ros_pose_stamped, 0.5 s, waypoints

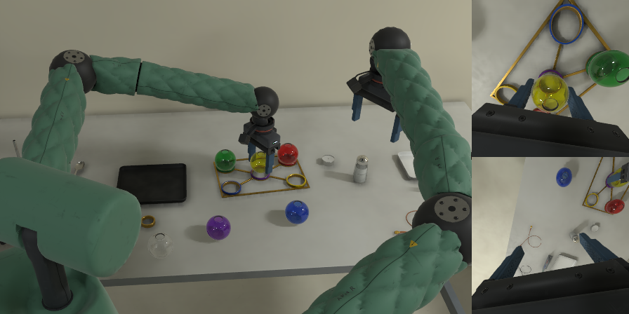R 909 106 292, 0 0 -100, 0 100 0, 110. L 810 406 45, 0 0 -100, -1 100 0, 64. Camera -62 -555 1030, 51 62 -60, 78 -63 0
right_pose: {position: {x: 0.9093, y: 0.1059, z: 0.2919}, orientation: {x: 0.000, y: -1.000, z: 0.001, w: 0.001}}
right_gripper: {position: 0.1100}
left_pose: {position: {x: 0.8098, y: 0.4060, z: 0.0450}, orientation: {x: 0.004, y: -1.000, z: -0.001, w: 0.001}}
left_gripper: {position: 0.0639}

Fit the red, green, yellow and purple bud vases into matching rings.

right_pose: {position: {x: 0.9087, y: 0.1054, z: 0.2925}, orientation: {x: 0.000, y: -1.000, z: 0.001, w: 0.000}}
left_pose: {position: {x: 0.8426, y: 0.3539, z: 0.1083}, orientation: {x: 0.000, y: -1.000, z: 0.001, w: 0.000}}
left_gripper: {position: 0.0529}
